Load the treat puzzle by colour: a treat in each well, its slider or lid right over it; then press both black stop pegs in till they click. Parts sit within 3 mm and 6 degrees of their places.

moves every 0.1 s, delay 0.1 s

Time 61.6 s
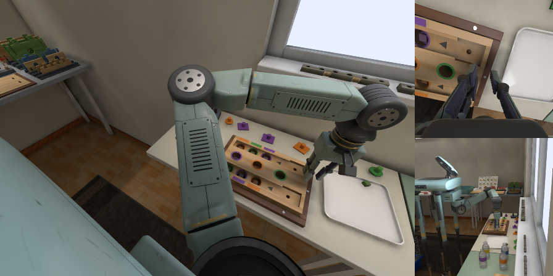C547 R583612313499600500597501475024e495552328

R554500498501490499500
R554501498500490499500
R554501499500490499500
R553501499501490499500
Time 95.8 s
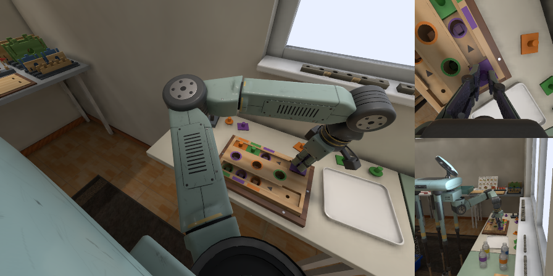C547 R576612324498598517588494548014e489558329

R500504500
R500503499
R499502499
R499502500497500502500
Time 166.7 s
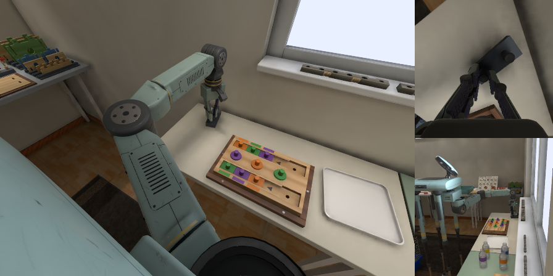C547 R506618393500600500588500548017e458566317

hold
hold
R500492500
R500482499
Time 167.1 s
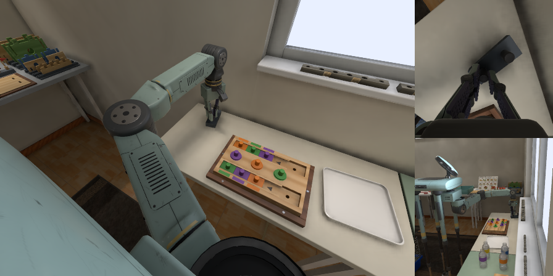C547 R507618393500600500588500548016e458566317

R503470497
R508464493
R519469482
R530478471
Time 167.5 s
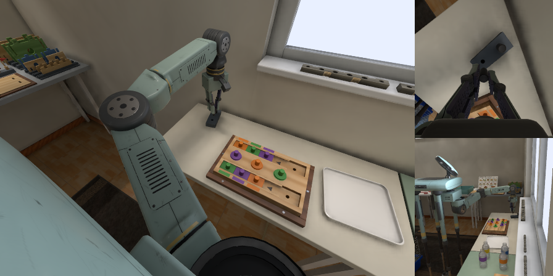C547 R509605390500600500588500548015e459560317

R537489465
R538496464
R539500463
R540501462
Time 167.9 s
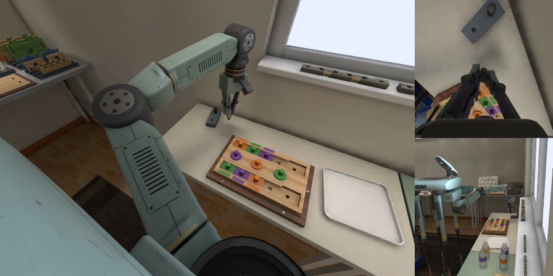C547 R522600377500600500588500548015e459556315

R541501461
R540500462
R540500462
R540500462
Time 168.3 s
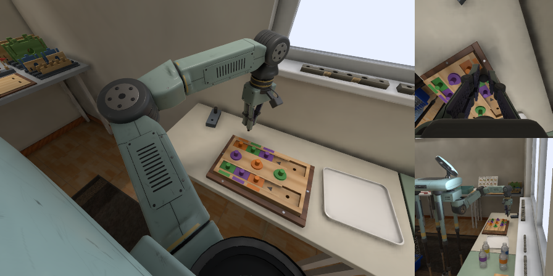C547 R539600360500600500588500548015e462553316

R540500462
R539500463e522489508
R539500463
R539501462
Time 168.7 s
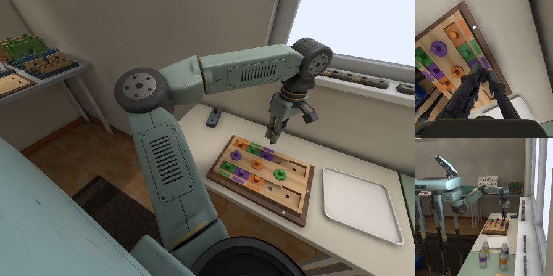C547 R558601341500600500588500548015e470550320

R539506463
R534512468
R523519478
R511523490
